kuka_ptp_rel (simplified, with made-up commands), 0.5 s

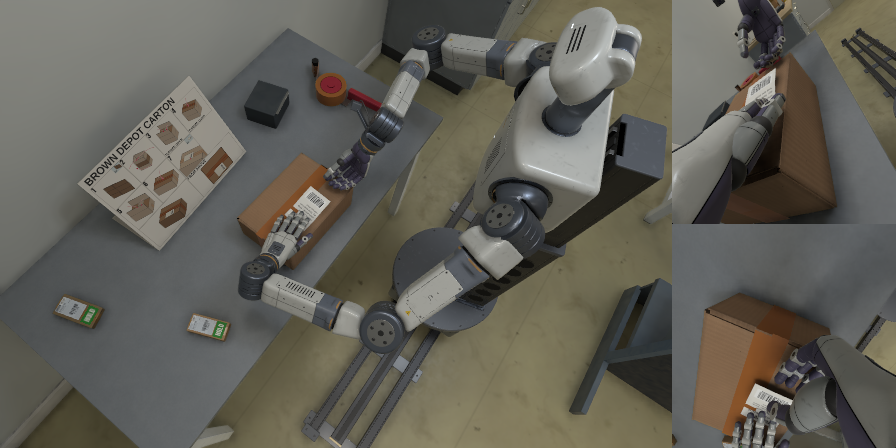R joints 65 21 -84 110 44 -67 -145, 507 101 163, 57 77 -30, -13 -28 -95, 23, tips 15 29 125, 21 64 125, 4 69 126, -12 65 122, -27 66 109. L joints 42 47 -39 63 110 -87 -94, 540 318 75, 0 -26 -97, 4 97 -26, 30, tips 56 -104 74, 27 -143 97, 4 -154 101, -18 -144 98, -40 -123 85. Torso joints 716. Base. Camera 305 671 1227, 11 -38 -92, -93 -35 3

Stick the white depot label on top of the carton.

R: PTP_REL {A1 1.95, A2 -0.36, A3 2.36, A4 5.13, A5 -1.32, A6 -9.35, A7 10.20}
R: GRIP(20.4)
R: SET_middle({middle_x 0.0, middle_y -5.3, middle_z -1.7})
L: GRIP(15.0)
